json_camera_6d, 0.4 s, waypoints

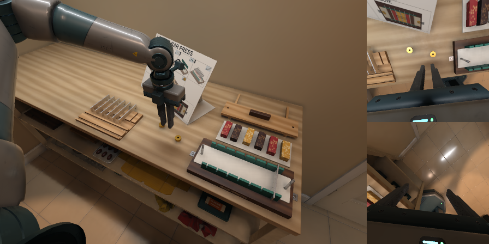R 578 205 409, 0 70 72, 22 70 -68, 128. L -60 4 622, 1 70 72, 89 33 -33, 20. Base. Camera 563, 0 -70 -72
{"right": {"position": [0.578, 0.205, 0.409], "rotation": [0.976, -0.154, 0.154, 0.218, 0.699, -0.681], "gripper": 0.128}, "left": {"position": [-0.060, 0.004, 0.622], "rotation": [0.464, -0.636, 0.617, 0.886, 0.328, -0.328], "gripper": 0.020}, "base": [0.000, 0.000, 0.000]}

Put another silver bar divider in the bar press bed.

{"right": {"position": [0.578, 0.205, 0.409], "rotation": [0.976, -0.154, 0.154, 0.218, 0.699, -0.682], "gripper": 0.128}, "left": {"position": [-0.208, -0.061, 0.686], "rotation": [0.462, -0.637, 0.617, 0.887, 0.332, -0.322], "gripper": 0.020}, "base": [0.000, 0.000, 0.000]}
